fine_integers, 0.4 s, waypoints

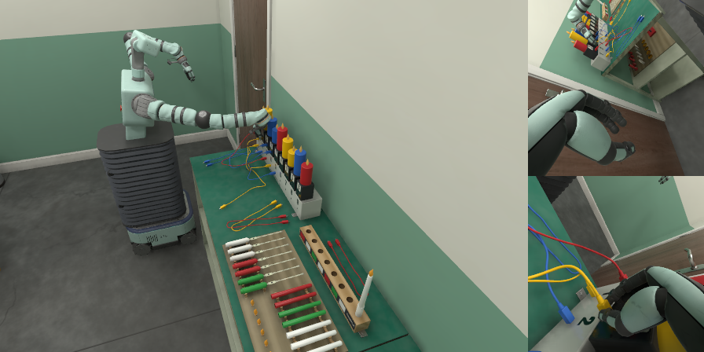R 638 -381 135, 25 3 -97, -12 99 0, 5, tips 17 31 103, 20 49 106, 6 48 105. L 378 333 238, 18 8 -98, -42 91 0, 21, tips 13 -23 104, 20 -56 106, 5 -57 105. Base. Camera 147 -1910 1076, 25 76 -60, 95 -32 0
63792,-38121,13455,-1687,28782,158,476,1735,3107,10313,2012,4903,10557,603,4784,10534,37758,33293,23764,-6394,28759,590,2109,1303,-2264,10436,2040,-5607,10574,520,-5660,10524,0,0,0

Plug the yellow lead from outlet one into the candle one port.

63740,-38123,13363,-1641,28749,138,0,1933,6879,7768,1485,2577,9321,346,2630,9100,37944,33231,23721,-6391,28766,622,2158,1348,-2263,10456,2043,-5602,10576,520,-5743,10511,9,-5,0
